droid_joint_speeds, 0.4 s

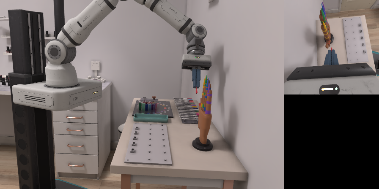R joints -15 41 85 -36 57 104, 691 50 196, 17 -47 -87, -93 -36 1, 1. Torso joints 533. Base. Camera 872 -884 361, -39 89 -22, 91 41 3

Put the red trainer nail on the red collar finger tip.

[0.02, 0.08, -0.08, -0.01, -0.02, -0.01, 1.00, 0.000, 0.000, 0.000, 0.000]
